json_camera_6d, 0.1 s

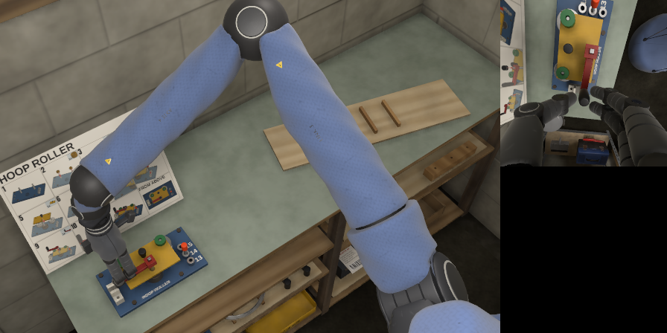R -319 244 1423, 3 65 76, 65 56 -51, 22, tips 0 -24 176, 15 21 178, -15 21 178. Base. Camera 1407, -2 -62 -79
{"arm": {"position": [-0.319, 0.244, 1.423], "rotation": [0.758, -0.508, 0.408, 0.651, 0.561, -0.511], "gripper": 0.022, "thumb": [0.000, -0.024, 0.176], "index": [0.015, 0.021, 0.178], "middle": [-0.015, 0.021, 0.178]}, "base": [0.000, 0.000, 0.000]}

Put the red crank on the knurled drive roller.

{"arm": {"position": [-0.314, 0.223, 1.407], "rotation": [0.758, -0.508, 0.408, 0.651, 0.561, -0.511], "gripper": 0.028, "thumb": [0.000, -0.027, 0.176], "index": [0.015, 0.024, 0.178], "middle": [-0.015, 0.025, 0.178]}, "base": [0.000, 0.000, 0.000]}
